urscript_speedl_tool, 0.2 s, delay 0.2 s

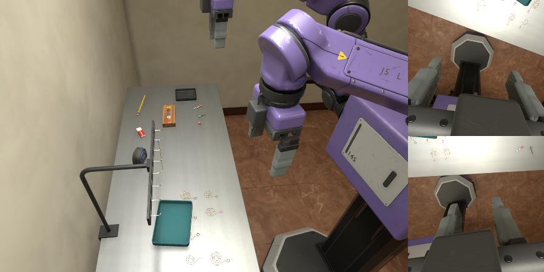R 38 343 736, -1 100 0, -23 0 97, 46. L 122 386 360, 0 100 0, -25 0 97, 94. Camera 880, 0 70 71, 100 0 0

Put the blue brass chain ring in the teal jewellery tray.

speedl(in_tool([0.110, -0.145, 0.145, 0.01, 0.08, 0.15]), a=5) # right
rq_move(174) # right
speedl(in_tool([0.000, 0.000, 0.000, 0.00, 0.00, 0.00]), a=5) # left
rq_move(0) # left
